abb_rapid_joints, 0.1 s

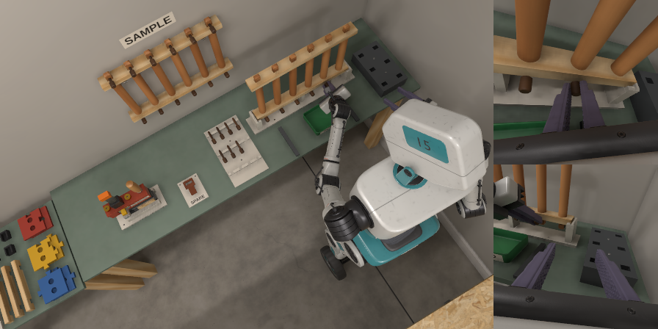R joints -34 2 23 137 55 -39 -41, 420 -297 135, 95 17 -26, 17 -98 0, 70. L joints 32 -13 -39 73 -10 -55 59, 635 -113 77, 75 -30 -59, 1 -89 46, 16. Torso joints 387. Base. Camera -54 480 1631, 33 -6 -94, -48 -87 -12
T_ROB_R: MoveAbsJ [-33.9,1.7,23.5,136.5,55.4,-39.0,-40.7], vmax, fine, tool0;
T_ROB_R: g_MoveTo 69.5;
T_ROB_L: MoveAbsJ [31.9,-13.2,-38.6,73.2,-9.8,-55.3,59.0], vmax, fine, tool0;
T_ROB_L: g_MoveTo 16.2;
Set_torso [386.7];
Set_base [0.0,0.0,0.0];

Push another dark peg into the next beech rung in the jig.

T_ROB_R: MoveAbsJ [-34.0,1.7,23.5,136.6,55.4,-38.9,-40.7], vmax, fine, tool0;
T_ROB_L: MoveAbsJ [31.2,-12.8,-38.9,74.2,-10.8,-54.8,59.2], vmax, fine, tool0;
T_ROB_L: g_MoveTo 26.2;
